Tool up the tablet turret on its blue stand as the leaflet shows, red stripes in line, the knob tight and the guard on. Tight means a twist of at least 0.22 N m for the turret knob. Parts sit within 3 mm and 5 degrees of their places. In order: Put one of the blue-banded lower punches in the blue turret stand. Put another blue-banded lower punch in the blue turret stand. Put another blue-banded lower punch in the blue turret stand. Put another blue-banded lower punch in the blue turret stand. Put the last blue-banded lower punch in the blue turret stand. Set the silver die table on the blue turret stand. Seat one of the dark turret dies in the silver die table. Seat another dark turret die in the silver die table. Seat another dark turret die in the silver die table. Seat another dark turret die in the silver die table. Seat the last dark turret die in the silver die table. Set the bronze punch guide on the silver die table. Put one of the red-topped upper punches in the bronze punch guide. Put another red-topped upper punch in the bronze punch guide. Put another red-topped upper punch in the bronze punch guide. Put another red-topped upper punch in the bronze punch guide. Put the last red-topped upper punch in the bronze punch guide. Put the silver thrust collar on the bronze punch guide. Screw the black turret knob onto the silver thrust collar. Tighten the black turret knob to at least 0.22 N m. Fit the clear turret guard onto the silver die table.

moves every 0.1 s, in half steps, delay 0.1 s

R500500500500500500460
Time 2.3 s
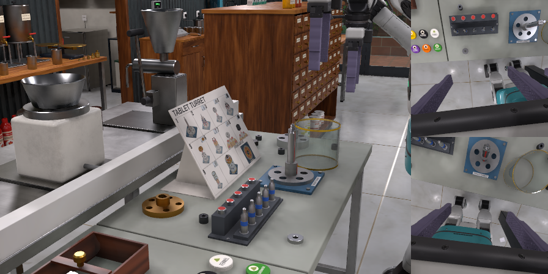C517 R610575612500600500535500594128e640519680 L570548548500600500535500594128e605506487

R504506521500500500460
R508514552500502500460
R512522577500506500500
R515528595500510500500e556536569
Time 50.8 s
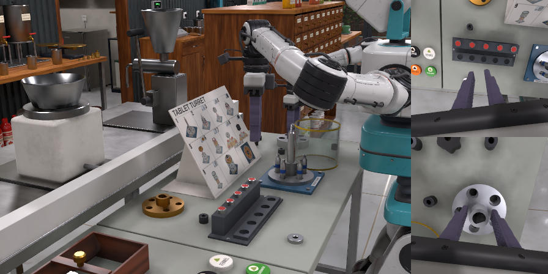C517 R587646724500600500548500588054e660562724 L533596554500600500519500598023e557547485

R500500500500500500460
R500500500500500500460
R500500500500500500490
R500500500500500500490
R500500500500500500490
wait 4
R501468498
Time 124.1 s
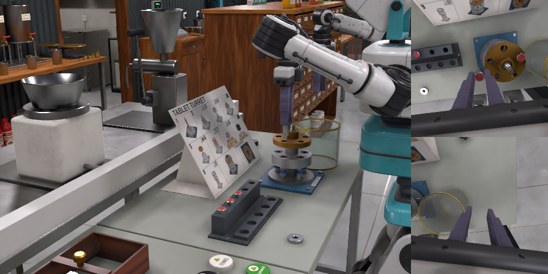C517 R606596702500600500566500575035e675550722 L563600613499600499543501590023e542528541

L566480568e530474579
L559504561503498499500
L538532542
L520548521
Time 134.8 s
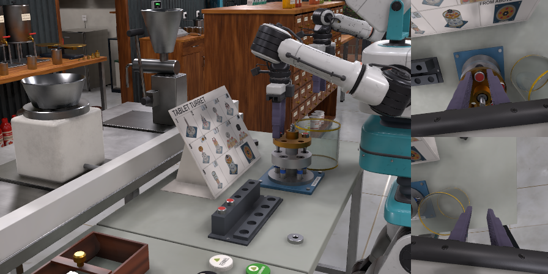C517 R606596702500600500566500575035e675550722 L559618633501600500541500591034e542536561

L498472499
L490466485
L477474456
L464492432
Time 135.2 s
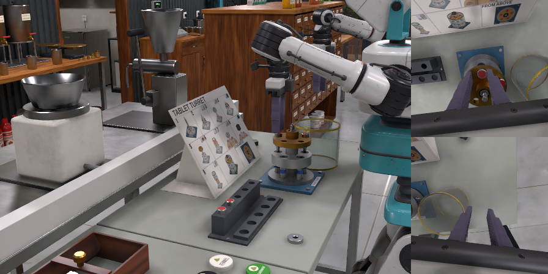C517 R606596702500600500566500575035e675550722 L558613630500600500541500591034e542534559

L456508415e486502415
L453518408e490506408
L453520408
L453522408
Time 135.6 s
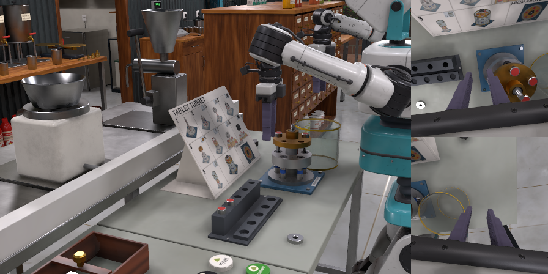C517 R606596702500600500566500575035e675551722 L548614612500600500541500591034e539534540

L454524407
L453524408e511520413
L453522408
L453520408
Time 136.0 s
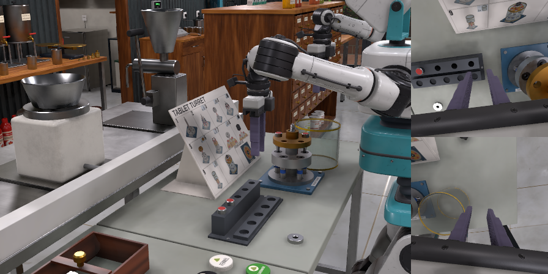C517 R606596702500600500566500575035e675551722 L537619592501600500541499591034e540540520

L451522407
L451522407
L453524408e532524431
L453526408e533520441
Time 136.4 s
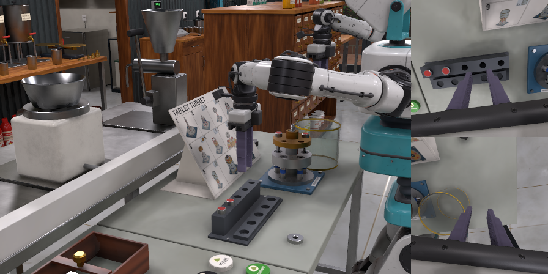C517 R606596702500600500566500575035e675551722 L526624571501600500541499591034e545547501

L453528411
L461536425
L474544450
L486546473
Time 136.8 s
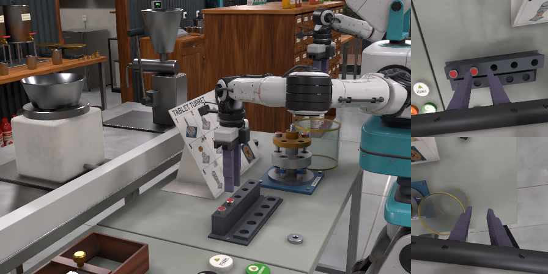C517 R606596702500600500566500575035e675550722 L517631554501600500541499591034e552552489

L495544490499500502500
L498532499
L499514502
hold
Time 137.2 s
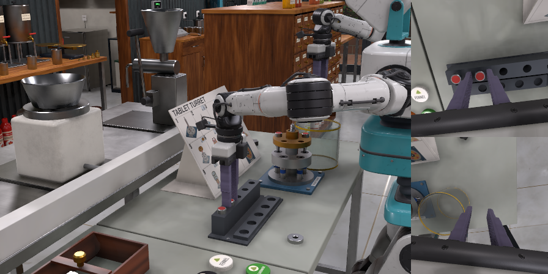C517 R606596702500600500566500575035e675550722 L516640552501600500542500591034e552555488

L500500500
hold
L500500500500500500466
hold
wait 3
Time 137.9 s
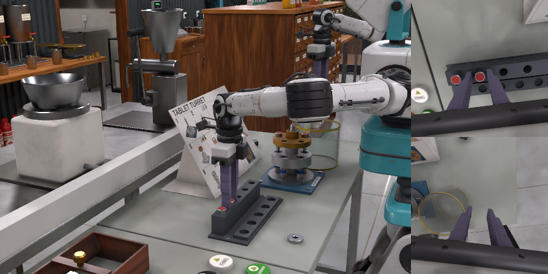C517 R606596702500600500566500575035e675550722 L516640552500600500541500591024e552555488

hold
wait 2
L500476500
L500452500
L502434501
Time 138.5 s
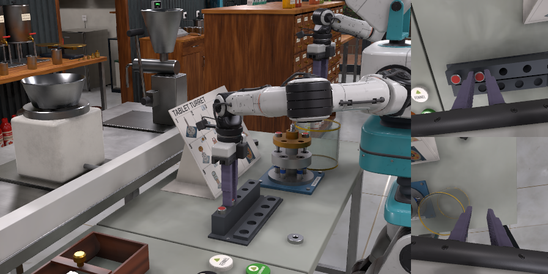C517 R606596702500600500566500575035e675550722 L516638552500600500542500591023e553555488

L508428510e504474500
L529434534
L551446559
L563458573500502500500
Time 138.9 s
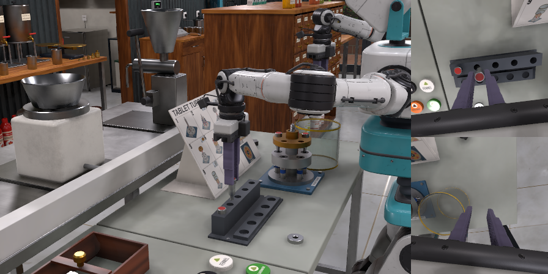C517 R606596702500600500566500575035e675551722 L519623555500600500541500591023e553550488

L569466579500504500500
L572470581e472464553
L571470583501504498500e473458563
L571470583e475458572
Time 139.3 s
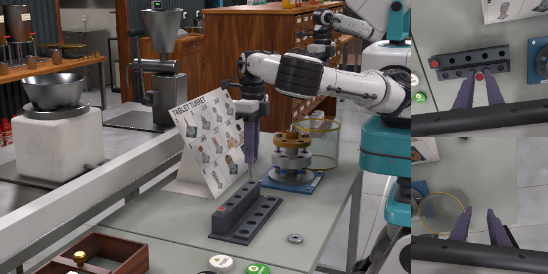C517 R606596702500600500566500575035e675550722 L534615571499600499543501590023e548543498

L571470583501502498500e479458578
L571470583501504498500e484458581
L570470582e488460586
L570468582503502499500e495462590
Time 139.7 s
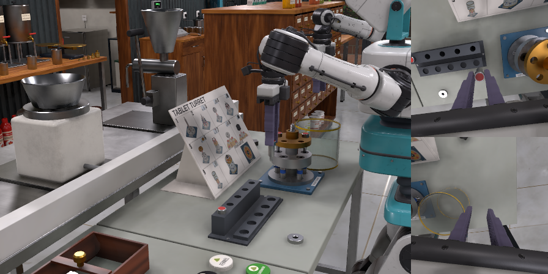C517 R606596702500600500566500575035e675550722 L550609589500600499545501589023e543534516

L571470583503504499500e502462593
L571472583e509466597
L568478581e513472594
L556494566e513484578
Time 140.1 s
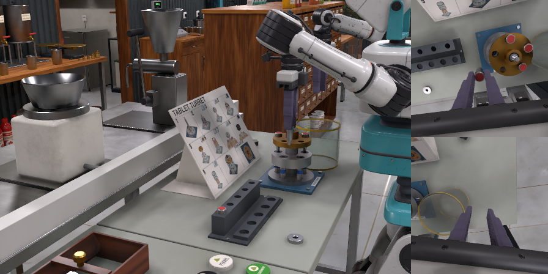C517 R606596702500600500566500575035e675550722 L565602607500600499547501588023e544525537

L541510548e510494557
L521510524
hold
L500500500
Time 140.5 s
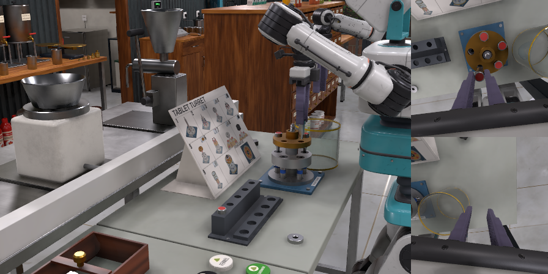C517 R606596702500600500566500575035e675550722 L575603618500600499547501588023e546523550

L500500500500502500500
hold
hold
L499510497
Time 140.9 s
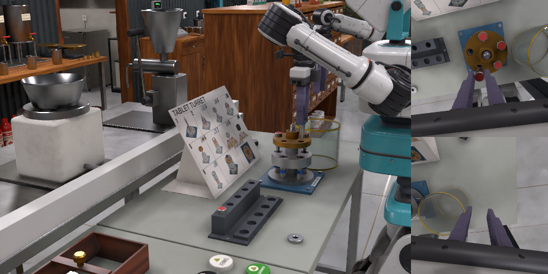C517 R606596702500600500566500575035e675550722 L575603618500600500548500588023e546523550

L499522497
L501528498
L500530500
L500534500
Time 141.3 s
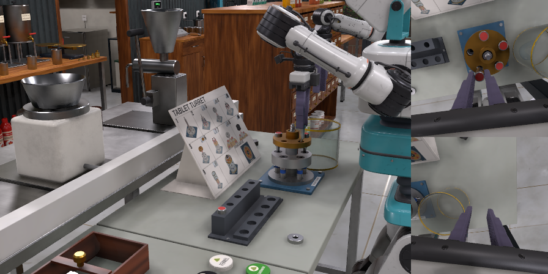C517 R606596702500600500566500575035e675550722 L575607618500600499548500588023e545525551

L500538500
L500538500
L500532500
L500518500
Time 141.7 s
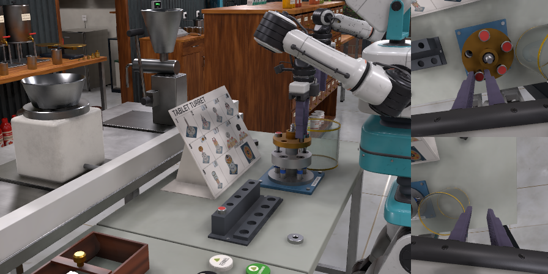C517 R606596702500600500566500575035e675550722 L575615618500600500548500588023e543528552

hold
L500502500
hold
L500502500500500500511
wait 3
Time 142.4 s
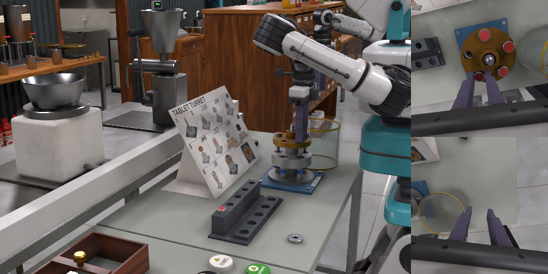C517 R606596702500600500566500575035e675550722 L575617618500600500548500588023e543529553

hold
hold
L500496500
L500482500
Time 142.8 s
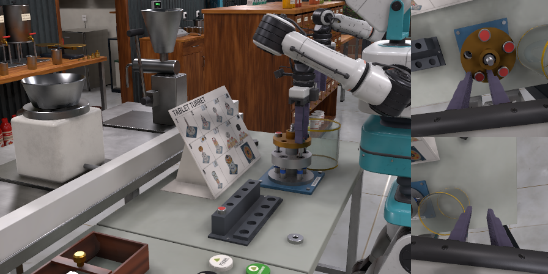C517 R606596702500600500566500575035e675550722 L575618618500600500548500588034e543529553

L496466495e506482483
L479468473e501484459
L460482450e494498433
L445500432500498500500e488512416
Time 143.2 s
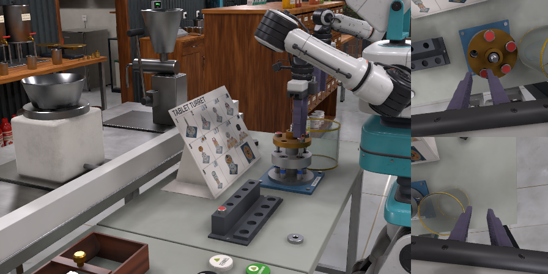C517 R606596702500600500566500575035e675550722 L572612614500600500548500588034e543527549

L439512423e490522405
L436518420500498500500e497526405
L435520419
L434520420497498501500
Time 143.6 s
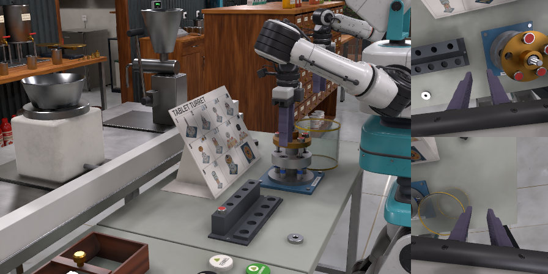C517 R606596702500600500566500575035e675550722 L558614597500600501547499588034e541531528

L436520420497496501500
L435520421
L435520419499498502500e527532421
L435520419499496502500e530530427
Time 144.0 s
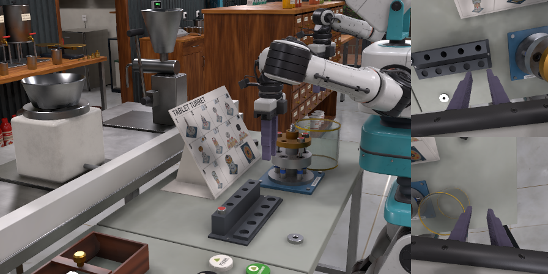C517 R606596702500600500566500575035e675550722 L544619580500600500545500589034e544539508

L434518420e531534433
L434520420e531530444
L434520420497498501500
L435518421497496501500
